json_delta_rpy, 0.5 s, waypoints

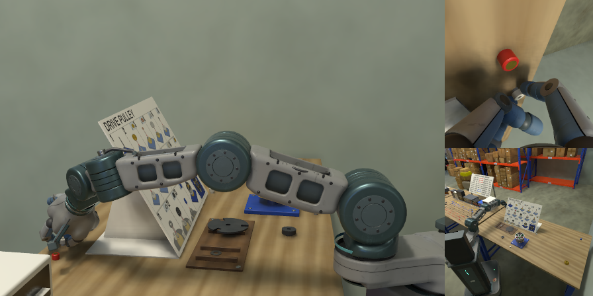R 566 -631 18, -1 -71 -71, -1 -71 71, 53, tips 0 29 121, 16 0 160, 0 100 154, -17 0 159. Base. Camera 952 494 473, -59 -78 -21, -80 60 1

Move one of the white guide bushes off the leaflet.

{"arm": {"position": {"x": -0.1, "y": 0.1, "z": 3.2}, "rotation": {"roll": 0.1, "pitch": 0.0, "yaw": 0.0}, "thumb": {"thumb_x": 0.0, "thumb_y": 0.1, "thumb_z": -0.1}, "index": {"index_x": -4.9, "index_y": 0.0, "index_z": -1.4}, "middle": {"middle_x": 0.0, "middle_y": 0.1, "middle_z": 0.2}, "ring": {"ring_x": 6.1, "ring_y": 0.0, "ring_z": -1.5}}, "base": {"forward": 0.1, "left": 0.0, "turn_left": 0.0}}
